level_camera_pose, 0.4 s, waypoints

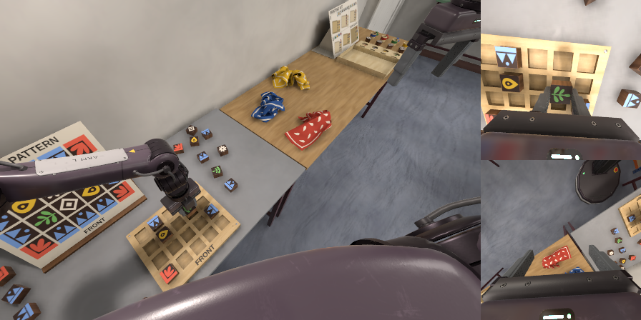R 381 233 394, 0 100 0, -96 0 -28, 110. L -182 652 262, 0 100 0, 69 0 72, 39. Base. Camera 1515, 0 81 58, 100 0 0
R595558349500600500404500472110 L454663315500600500569500572039 B500500500

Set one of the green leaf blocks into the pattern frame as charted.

L455667316488599500568508572029
